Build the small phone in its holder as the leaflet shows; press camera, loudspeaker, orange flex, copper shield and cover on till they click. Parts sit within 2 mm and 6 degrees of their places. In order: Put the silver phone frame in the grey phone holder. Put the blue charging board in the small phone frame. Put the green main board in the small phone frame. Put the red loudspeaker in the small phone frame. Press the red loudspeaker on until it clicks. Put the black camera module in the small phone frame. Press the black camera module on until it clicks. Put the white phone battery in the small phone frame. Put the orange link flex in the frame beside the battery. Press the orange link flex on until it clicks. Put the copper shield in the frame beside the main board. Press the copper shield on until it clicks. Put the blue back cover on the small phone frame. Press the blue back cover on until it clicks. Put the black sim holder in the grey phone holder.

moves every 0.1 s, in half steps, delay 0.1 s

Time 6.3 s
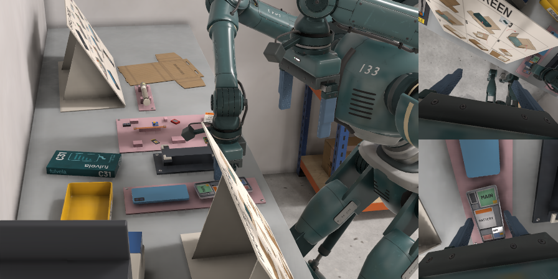C528 R515692554500600500473500596067e515600619 L545616489500600500457500590110e617583485

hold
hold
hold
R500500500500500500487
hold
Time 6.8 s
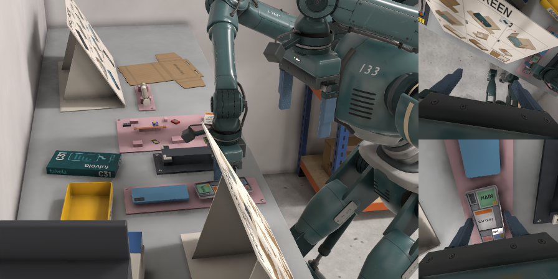C528 R515693554500600500473500596061e515600619 L545616489500600500457500590110e617583485

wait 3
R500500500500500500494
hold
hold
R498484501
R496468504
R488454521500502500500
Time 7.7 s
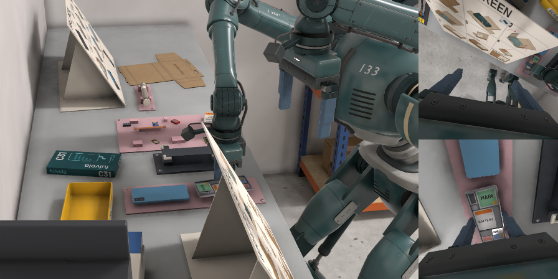C528 R515689554499600500473500596058e515598620 L545616489500600500457500590110e617583485

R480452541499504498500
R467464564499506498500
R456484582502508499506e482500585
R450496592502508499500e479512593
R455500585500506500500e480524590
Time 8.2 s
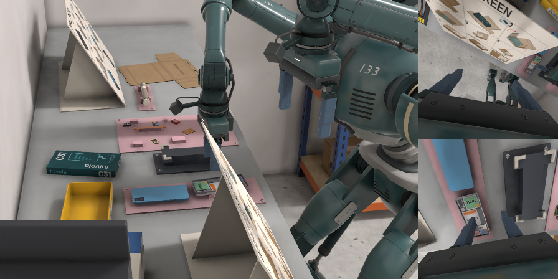C528 R506682571500600500478500598055e512596640 L545616489500600500457500590110e617583485

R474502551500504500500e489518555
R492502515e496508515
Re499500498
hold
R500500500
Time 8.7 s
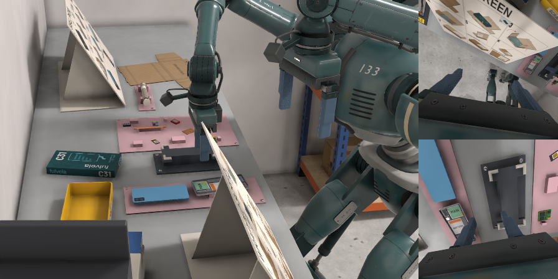C528 R502682577500600500480500598055e511599647 L545616489500600500457500590110e617583485

L500500500
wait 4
R501494497500500500512
R504490491
R516490470500498500500
R529494445500494500500
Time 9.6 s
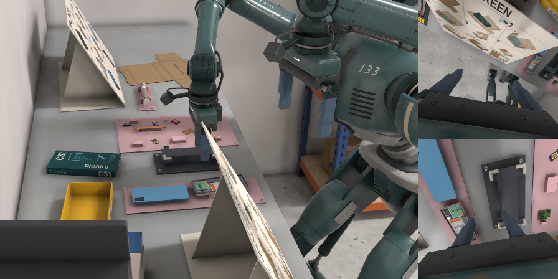C528 R503681576500600500480500598067e511598645 L545616489500600500457500590110e617583485

R539500422500492500500
R544506413500492500500e511502414
R537520430500494500500
R523532457
R509532482498498501500
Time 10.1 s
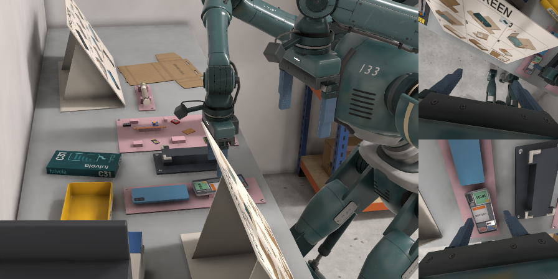C528 R513683558500600501474500596067e512600627 L545616489500600500457500590110e617583485

R502524495
R500512500
hold
hold
hold
hold
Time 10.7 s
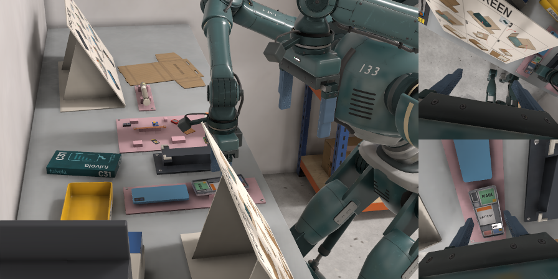C528 R513687557500600500473500596067e512601626 L545616489500600500457500590110e617583485

R500510500
R501520502
R501522502
R503518501
R502512499
R500508500
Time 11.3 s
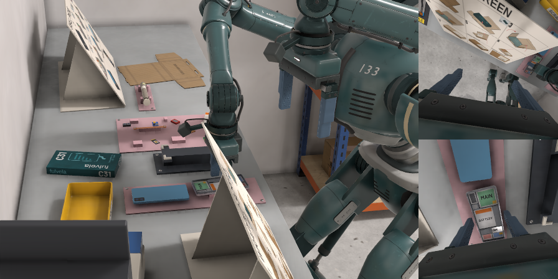C528 R514692557500600500473500596067e511604625 L545616489500600500457500590110e617583485

hold
hold
R500500500
hold
R500500500500500500488
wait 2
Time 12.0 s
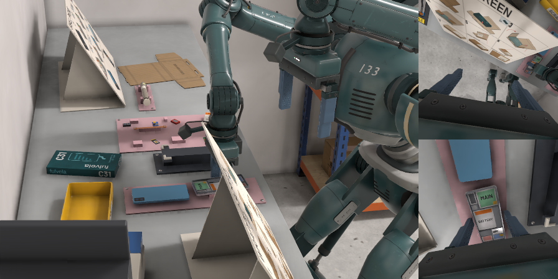C528 R514692556500600499473501596061e511604624 L545616489500600500457500590110e617583485

hold
R498500505503500501494
hold
hold
R496482509
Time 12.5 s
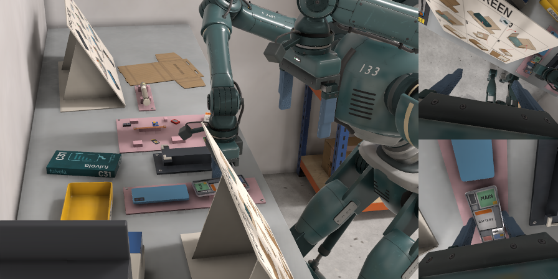C528 R514692556500600499473501596058e511604624 L545616489500600500457500590110e617583485

R494462514502502499500
R486448530
R474452551500504500500e501470560
R458468577500508500500e498478577
R449488595500508500500e496490594
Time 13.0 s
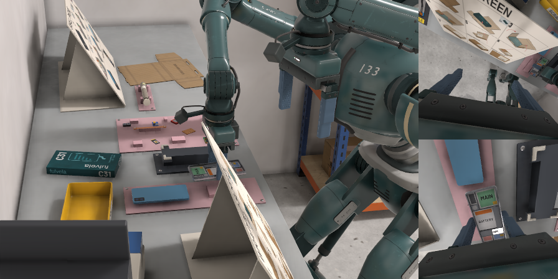C528 R509682564500600500475500597058e511598637 L545616489500600500457500590110e617583485

R447500600502508499500e495506597
R450500597502508499500e491524598
R459500579502508499500e494528581
R470500555e496526560
R486504530e496522531
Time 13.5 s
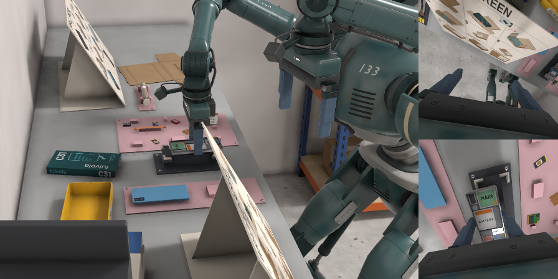C528 R497682588500600500483500599058e510603659 L545616489500600500457500590110e617583485

R494508510e496518513
R498508501
R500508500500502500500
hold
hold
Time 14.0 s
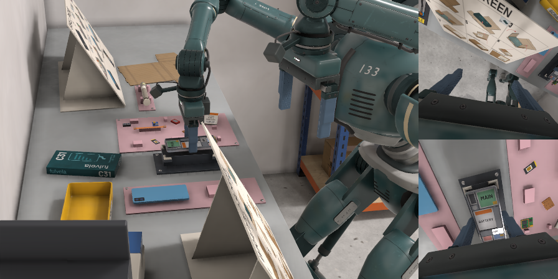C528 R495683590500600500483500599058e509606661 L545616489500600500457500590110e616583485

hold
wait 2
R497506499
R495512498
R496516497
R499516498
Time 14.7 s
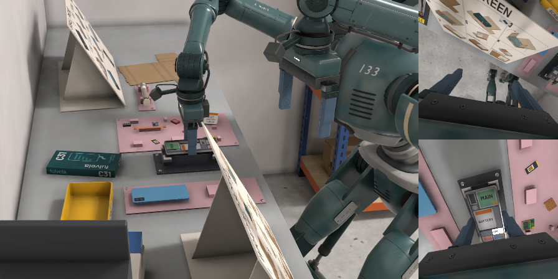C528 R495686590500600500483500599058e508607660 L545616489500600500457500590110e616583485

R500512500
R500508500
R500504500
hold
hold
R500504500502500499510
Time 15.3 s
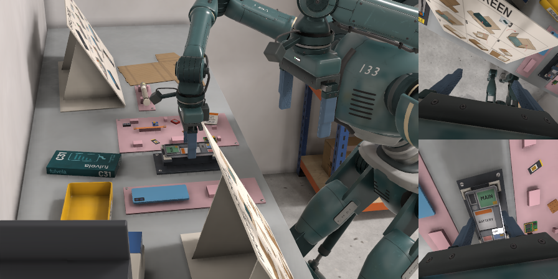C528 R495687590500600500483500599058e508608660 L545616489500600500457500590110e616583485

R500504500502500499505
hold
hold
R501494502
R500484500
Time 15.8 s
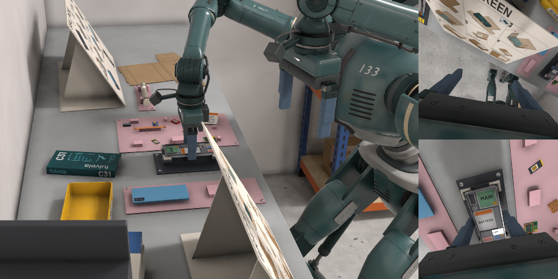C528 R495688590500600500483500599063e508608659 L545616489500600500457500590110e616583485

R500480500
hold
hold
hold
R499496503500500500470
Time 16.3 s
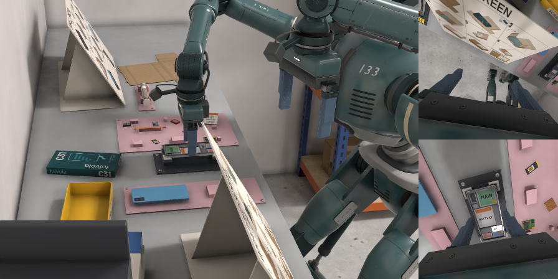C528 R495685590500600500483500599063e509607660 L545616489500600500457500590110e616583485

R497490508
R487490527
R474494551
R463498579
R456500596e518534585
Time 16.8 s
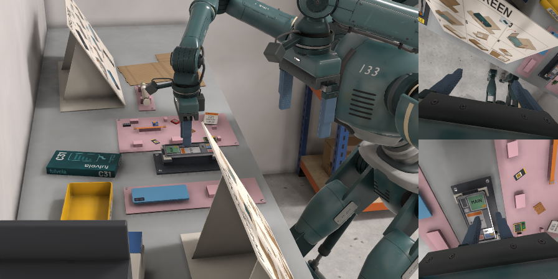C528 R490683600500600500483500599033e511608669 L545616489500600500457500590110e616583485

R452502605e523538587
R451502603
R451500603500498500500e530538570
R451500603
R454504599
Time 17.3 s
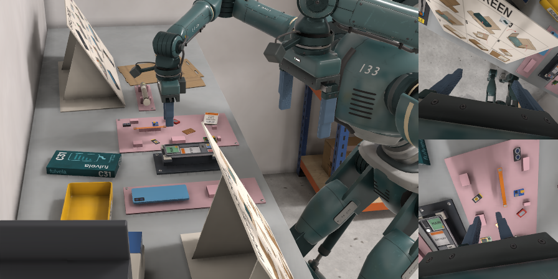C528 R476683627500600499483501598033e518618690 L545616489500600500457500590110e617583485

R457508589502500499500
R470522564
R481536538
R493534517
R498524505
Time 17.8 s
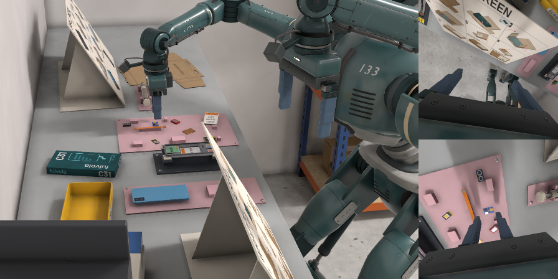C528 R469689642500600500483500598033e521623695 L545616489500600500457500590110e617583485

R500510500
hold
hold
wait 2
R496508497
R492514497500502500500
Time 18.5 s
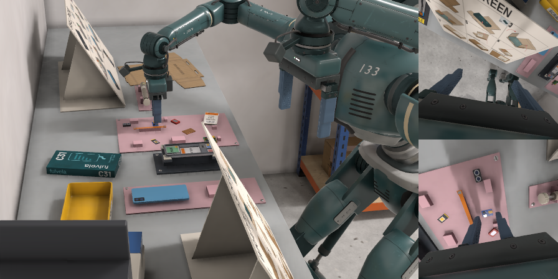C528 R469691642500600500483500598033e521624695 L545616489500600500457500590110e617583485

R492516497
R497514499
R500510500
R500506500
R500502500
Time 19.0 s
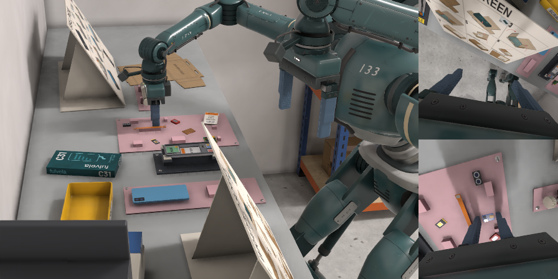C528 R468694641500600500484500599033e520624694 L545616489500600500457500590110e617583485

hold
hold
R500500500500500500489
hold
hold
hold
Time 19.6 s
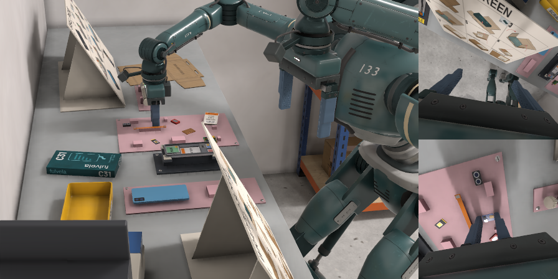C528 R468694641500600500484500599024e520624694 L545616489500600500457500590110e617583485

hold
R500500500500500500497
R500500500500500500497
R500500500500500500497
hold
R502490499
R503472496
R511452486
R526442467
R544448445
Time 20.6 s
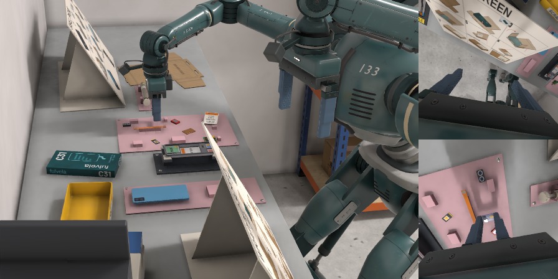C528 R471686638500600500484500599024e521622694 L545616489500600500457500590110e617583485

R559468426
R568486417500500500500
R572496412e480476465
R574500411
R572500412
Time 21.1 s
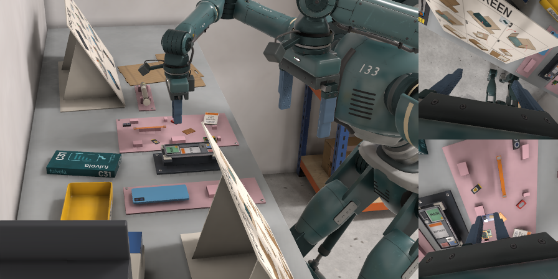C528 R489681617500600500484500599024e516617686 L545616489500600500457500590110e616583485

R571500413
R569500414
R561500425e478476437
R546500444498500501500
R528502466
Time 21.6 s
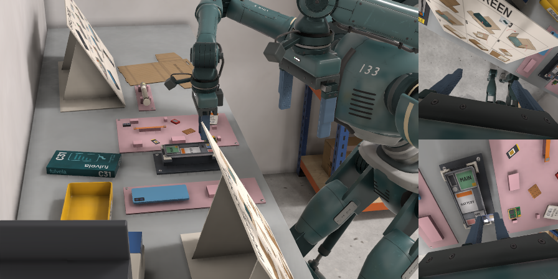C528 R505681597500600500484500599024e510611671 L545616489500600500457500590110e617583485

R513506485
R501508497
R498508501
hold
R500502500
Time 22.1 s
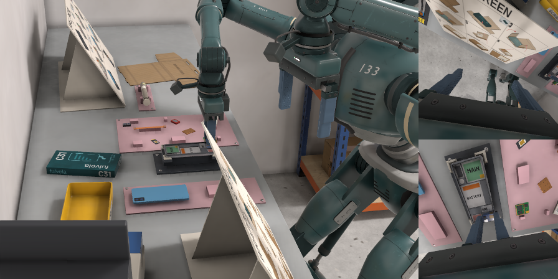C528 R507683595500600500484500599024e509612669 L545616489500600500457500590110e617583485

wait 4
R500504500
R500508500500498500500
R500510500
R500508500
hold
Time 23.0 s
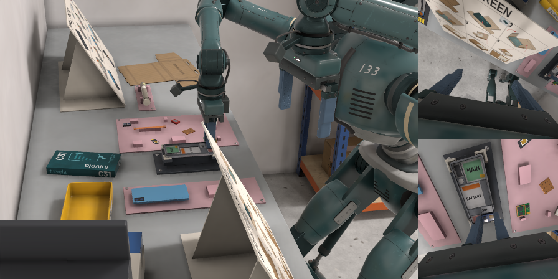C528 R507685595500600500483500598024e509613669 L545616489500600500457500590110e617583485

hold
hold
R500500500500500500505
hold
hold
hold
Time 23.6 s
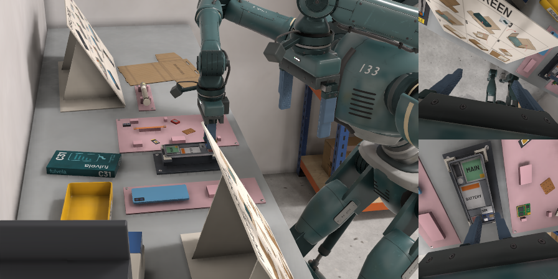C528 R507685595500600500483500598029e509613669 L545616489500600500457500590110e617583485

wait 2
R501494502500500500514
R501490511
R502490535
R504494563502498499500
R505500587
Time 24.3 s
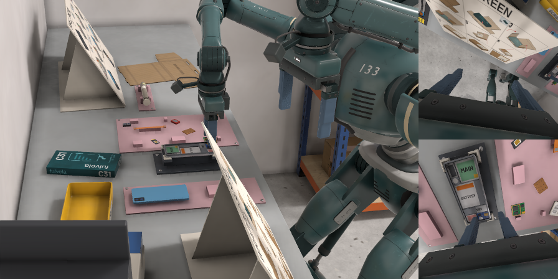C528 R507683602500600500482500598043e511614676 L545616489500600500457500590110e617583485

R505506596500496500500e547524593
R504522579
R503534550
R502536521
R501526506
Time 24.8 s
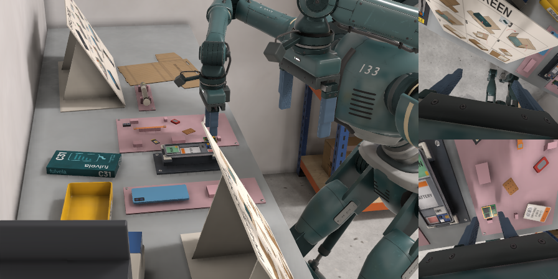C528 R508689619500600500480500598043e519620692 L545616489500600500457500590110e617583485

R500512500
R500504500
hold
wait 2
R498508501
R496516500
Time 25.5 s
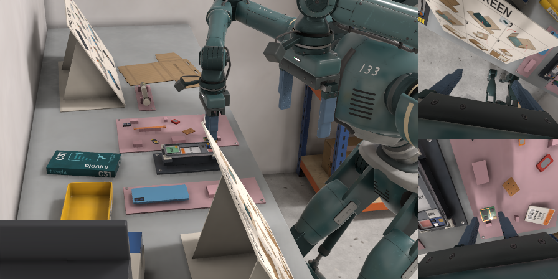C528 R508691619500600500480500598043e519621692 L545616489500600500457500590110e617583485

R496518500
R497514499
R500510500
R500506500
hold
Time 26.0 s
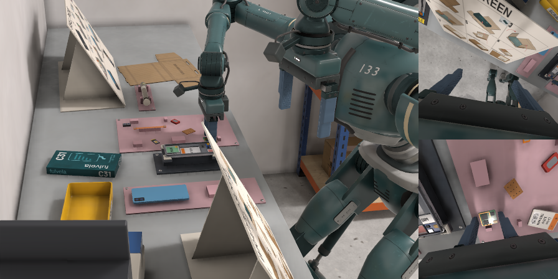C528 R507694619500600500480500598043e518622691 L545616489500600500457500590110e617583485

hold
R500500500500500500489
hold
hold
R500500500500502500495
hold
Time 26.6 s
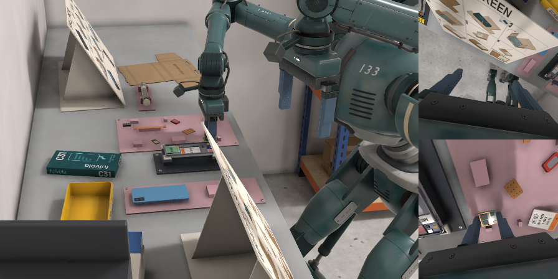C528 R507694619500600500481500598035e518622691 L545616489500600500457500590110e617583485

R500500500500500500500
hold
hold
R497482499
R495460494
R479442475
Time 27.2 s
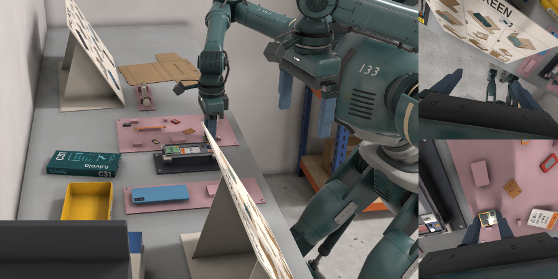C528 R507690618500600500481500598035e519621692 L545616489500600500457500590110e617583485

R464440455e479458454
R446456433500502500500
R433478420
R428496413500502500500
R431500416500502500500
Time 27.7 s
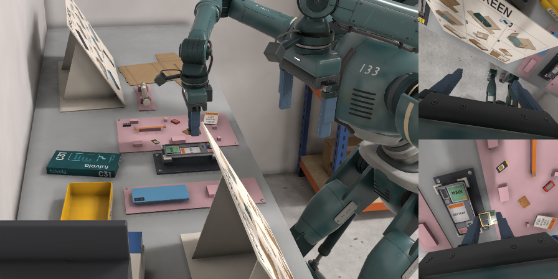C528 R493681601500600501482500598035e510613673 L545616489500600500457500590110e617583485

R445500431
R460500451
R477504476
R491508491
R498510501
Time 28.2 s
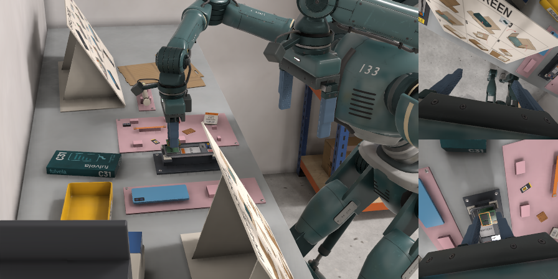C528 R484682590500600500483500598035e506614661 L545616489500600500457500590110e617583485

R500508500
hold
R500502500
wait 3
R499504498
R499508498e500496496
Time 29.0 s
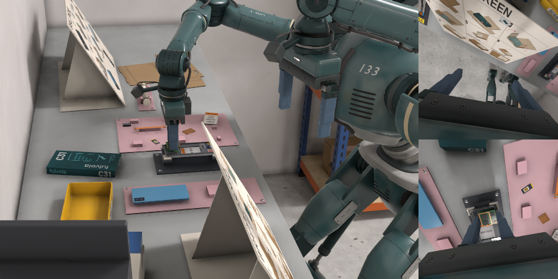C528 R484683590500600500483500598035e506615661 L545616489500600500457500590110e617583485

R499508498
R500506500
R500504500
hold
hold
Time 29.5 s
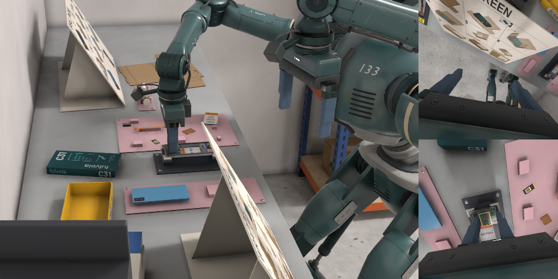C528 R484685590500600500483500598035e506615660 L545616489500600500457500590110e617583485

R500500500500500500510
R500500500500500500505
hold
hold
hold
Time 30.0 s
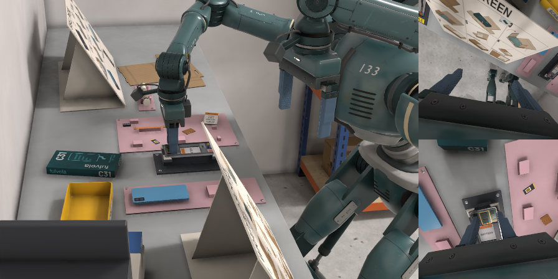C528 R484685589500600500483500598040e506615660 L545616489500600500457500590110e617583485

hold
R499494503500502500485
R500490509500504500500
R501490529500514500500
R500494554500526500500
R501498582500540500500
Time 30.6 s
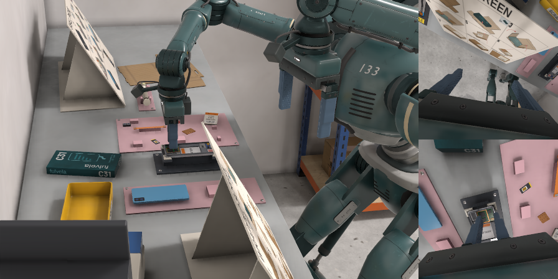C528 R484683593500600500490500599025e507614666 L545616489500600500457500590110e617583485

R499500601500550500500
R501500609500552500500
R500500612500554500500e547514593
R502500611500554500500e553516588
R502502611502554499500
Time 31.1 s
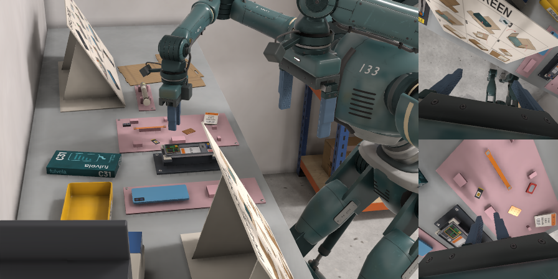C528 R483683621500600499535501594025e518618690 L545616489500600500457500590110e617583485

R501504605502550499500
R501510591502544499500
R500522567501532502500
R500534540503520501500
R500534518
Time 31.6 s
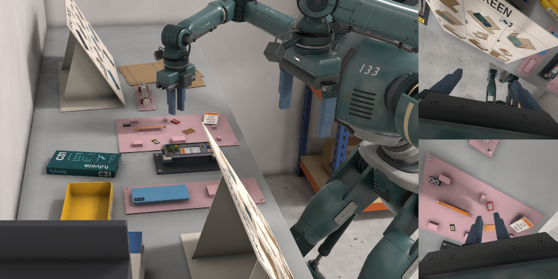C528 R483686644500600499567501574025e529626704 L545616489500600500457500590110e617583485

R500524504
R499510498
hold
R500500500
hold
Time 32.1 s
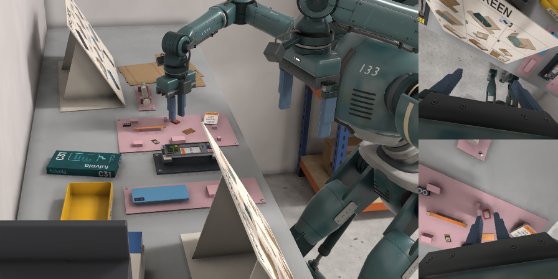C528 R483690645500600500569500572025e529627704 L545616489500600500457500590110e617583485

R500500500
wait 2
R496506500
R492512502
R494516501498502501500
R498512501
R500508500500500500500
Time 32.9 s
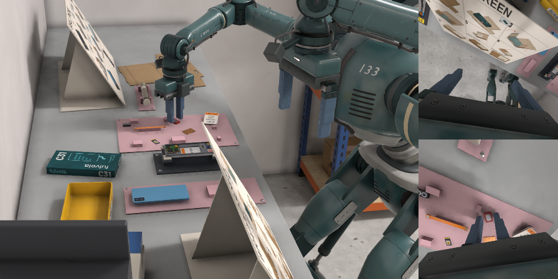C528 R482693645500600500570500572025e529627704 L545616489500600500457500590110e617583485

R500506500
hold
hold
hold
R500500500500500500489
hold
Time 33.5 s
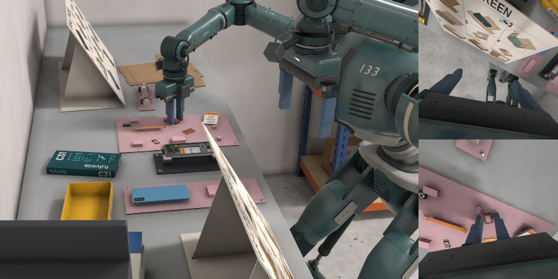C528 R482694645500600500569500572020e529627703 L545616489500600500457500590110e617583485

hold
R500500500500500500496
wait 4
R501480497
R504460491500502500500
R514444470500510500500
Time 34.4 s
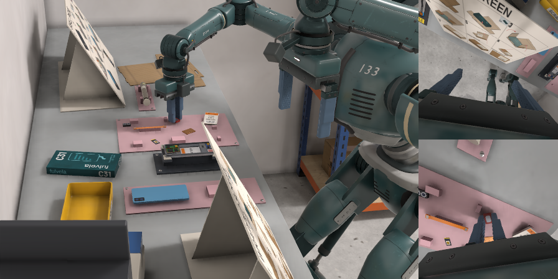C528 R482690644500600500570500572016e529627703 L545616489500600500457500590110e616583485

R522444446500518500500
R534458420500526500500
R542480405500530500500
R546494396500534500500
R547500394500534500500
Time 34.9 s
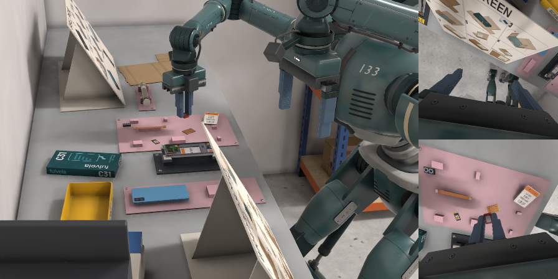C528 R492681624500600500584500554016e520619693 L545616489500600500457500590110e616583485

R546500394498534501500e455468424
R547500394498534501500e459464413
R546500396498534501500e463466409
R545500402500534500500e469472406
R534500420500528500500
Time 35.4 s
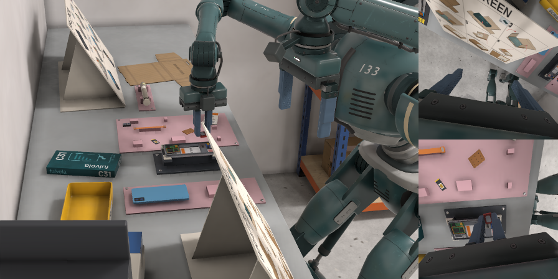C528 R504681597500600501597500526016e510611670 L545616489500600500457500590110e617583485

R525500443498520501500
R512504470498510501500
R504506489
R499508498
R500508500
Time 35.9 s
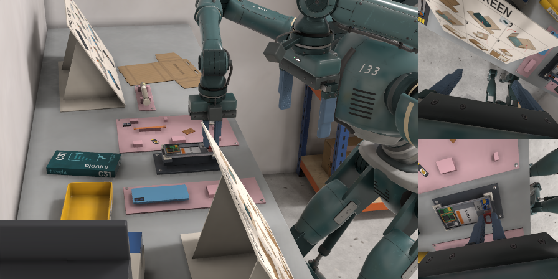C528 R508682589500600500599500517016e508610662 L545616489500600500457500590110e617583485

hold
hold
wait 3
R499504503
R501508502
R501510502
